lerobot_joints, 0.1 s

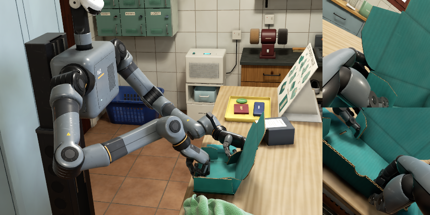R joints 16 57 -35 124 32 -71 48, 521 -206 876, -8 -1 -100, 99 12 -8, 0, tips 16 39 122, 24 53 123, 6 52 123, -14 42 57. L joints 26 21 -46 82 15 -12 96, 653 -62 885, 17 -92 -34, -99 -17 -1, 37, tips 17 -19 123, 27 -81 125, 6 -62 125, -13 -40 67. Torso joints 658. Base. Camera 748 -1454 1688, -24 89 -39, 97 24 -5
{"right_j1.pos": 16.1, "right_j2.pos": 56.9, "right_j3.pos": -35.4, "right_j4.pos": 123.6, "right_j5.pos": 32.0, "right_j6.pos": -71.4, "right_j7.pos": 47.7, "right_grip.pos": 0, "right_thumb_x.pos": 16.1, "right_thumb_y.pos": 38.9, "right_thumb_z.pos": 122.1, "right_index_x.pos": 24.0, "right_index_y.pos": 52.9, "right_index_z.pos": 123.4, "right_middle_x.pos": 5.6, "right_middle_y.pos": 51.6, "right_middle_z.pos": 123.4, "right_ring_x.pos": -13.5, "right_ring_y.pos": 42.4, "right_ring_z.pos": 56.6, "left_j1.pos": 26.5, "left_j2.pos": 20.6, "left_j3.pos": -45.6, "left_j4.pos": 81.7, "left_j5.pos": 14.8, "left_j6.pos": -12.2, "left_j7.pos": 96.0, "left_grip.pos": 38, "left_thumb_x.pos": 17.2, "left_thumb_y.pos": -18.6, "left_thumb_z.pos": 123.3, "left_index_x.pos": 26.6, "left_index_y.pos": -80.8, "left_index_z.pos": 124.7, "left_middle_x.pos": 5.6, "left_middle_y.pos": -62.5, "left_middle_z.pos": 125.1, "left_ring_x.pos": -13.1, "left_ring_y.pos": -40.2, "left_ring_z.pos": 66.7, "t1.pos": 658.3, "forward.pos": 0.0, "left.pos": 0.0, "turn_left.pos": 0.0}

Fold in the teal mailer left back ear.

{"right_j1.pos": 15.8, "right_j2.pos": 56.4, "right_j3.pos": -36.3, "right_j4.pos": 122.4, "right_j5.pos": 31.9, "right_j6.pos": -70.7, "right_j7.pos": 47.4, "right_grip.pos": 0, "right_thumb_x.pos": 21.3, "right_thumb_y.pos": 68.8, "right_thumb_z.pos": 107.2, "right_index_x.pos": 23.2, "right_index_y.pos": 38.2, "right_index_z.pos": 116.5, "right_middle_x.pos": 5.6, "right_middle_y.pos": 36.9, "right_middle_z.pos": 115.1, "right_ring_x.pos": -13.4, "right_ring_y.pos": 42.4, "right_ring_z.pos": 56.5, "left_j1.pos": 27.2, "left_j2.pos": 20.9, "left_j3.pos": -46.8, "left_j4.pos": 81.2, "left_j5.pos": 15.7, "left_j6.pos": -11.5, "left_j7.pos": 95.8, "left_grip.pos": 33, "left_thumb_x.pos": 17.2, "left_thumb_y.pos": -25.1, "left_thumb_z.pos": 122.8, "left_index_x.pos": 26.6, "left_index_y.pos": -77.8, "left_index_z.pos": 124.7, "left_middle_x.pos": 5.6, "left_middle_y.pos": -60.0, "left_middle_z.pos": 123.6, "left_ring_x.pos": -13.1, "left_ring_y.pos": -40.4, "left_ring_z.pos": 66.3, "t1.pos": 657.6, "forward.pos": 0.0, "left.pos": 0.0, "turn_left.pos": 0.0}
